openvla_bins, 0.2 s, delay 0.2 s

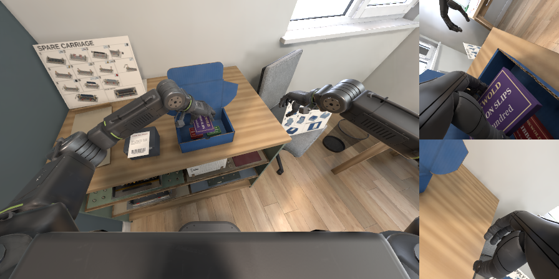R 309 -122 572, -4 43 90, -27 -87 41, 36, tips 13 15 104, 18 63 105, 3 63 105, -11 63 102, -23 65 91. L -33 -80 591, -8 35 93, -97 21 -16, 77, tips 12 5 104, 17 -87 105, 3 -84 106, -11 -84 102, -23 -82 89. Base. Head 0 54. Camera 1339, 0 -58 -82

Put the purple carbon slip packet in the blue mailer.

128 128 128 128 128 128 114 128 128 128 128 128 128 128 128 128 128 128 128 128 128 128 128 136 138 128 128 128 196 128 128 128 128 128 128 128 128 128 128 128 128 128 128 128 128 128 128 128 128
